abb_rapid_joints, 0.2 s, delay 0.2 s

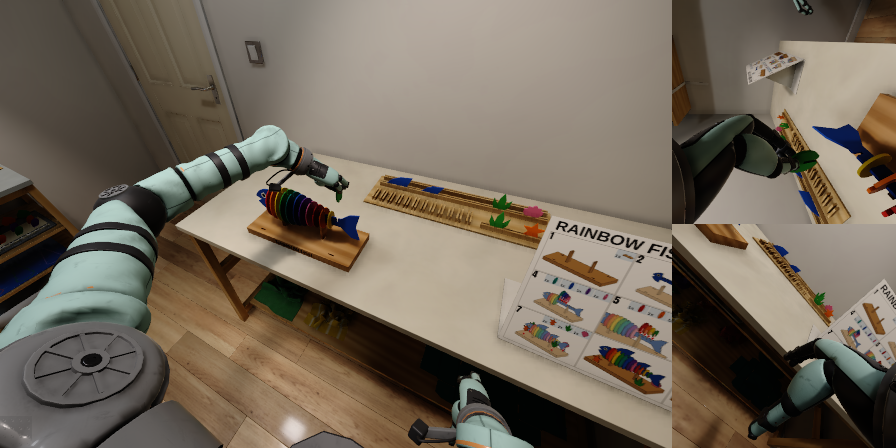R joints 17 21 -54 130 32 -126 103, 322 -62 823, 0 0 -100, 100 0 0, 81, tips 13 -11 103, 18 88 105, 3 89 106. L joints 56 72 -45 77 133 -58 -80, 610 341 996, 59 1 -81, -8 100 -4, 1, tips 13 -33 105, 17 -46 105, 4 -46 105. Torso joints 259. Base. Head 30 37. Camera 122 39 1393, 62 40 -67, 50 -87 -6
T_ROB_R: MoveAbsJ [17.3,20.8,-54.2,130.3,32.1,-125.5,103.1], vmax, fine, tool0;
T_ROB_R: g_MoveTo 80.6;
T_ROB_R: Set_thumb [12.7,-10.7,103.2];
T_ROB_R: Set_index [17.9,88.1,104.6];
T_ROB_R: Set_middle [3.0,89.2,105.7];
T_ROB_L: MoveAbsJ [55.5,71.9,-45.1,77.3,133.4,-57.6,-80.0], vmax, fine, tool0;
T_ROB_L: g_MoveTo 0.7;
T_ROB_L: Set_thumb [13.4,-32.6,105.0];
T_ROB_L: Set_index [17.4,-45.6,105.5];
T_ROB_L: Set_middle [3.8,-46.3,105.1];
Set_torso [259.5];
Set_base [0.0,0.0,0.0];
Set_head [30.0,37.1];

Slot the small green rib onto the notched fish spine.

T_ROB_R: MoveAbsJ [17.2,21.0,-54.2,130.4,32.1,-125.5,103.1], vmax, fine, tool0;
T_ROB_R: Set_thumb [12.6,-10.6,102.7];
T_ROB_R: Set_index [17.9,89.1,104.5];
T_ROB_R: Set_middle [3.1,88.5,105.6];
T_ROB_L: MoveAbsJ [55.5,72.0,-45.1,77.7,133.3,-57.4,-79.8], vmax, fine, tool0;
T_ROB_L: g_MoveTo 0.1;
T_ROB_L: Set_thumb [14.6,-37.8,103.6];
T_ROB_L: Set_index [17.2,-41.9,104.2];
T_ROB_L: Set_middle [3.9,-44.6,104.4];
Set_base [-1.3,-8.7,0.8];
